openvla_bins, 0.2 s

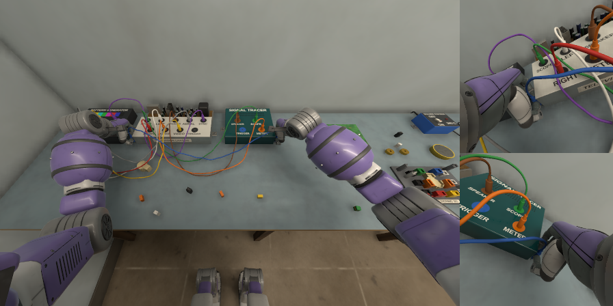R 197 -57 649, -3 57 82, 13 -81 57, 1, tips 17 35 106, 19 57 108, 7 45 63, -10 43 56. L -411 -56 649, 3 56 82, 20 80 -56, 1, tips 18 -35 106, 18 -58 108, 6 -45 62, -10 -43 55. Base. Head 0 55. Camera 1324, 0 -57 -82

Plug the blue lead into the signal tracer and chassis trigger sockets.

128 128 128 129 130 127 1 128 130 127 129 126 127 128 128 128 128 128 128 129 128 128 128 128 128 0 128 127 127 128 129 128 128 128 128 128 128 128 128 128 128 128 128
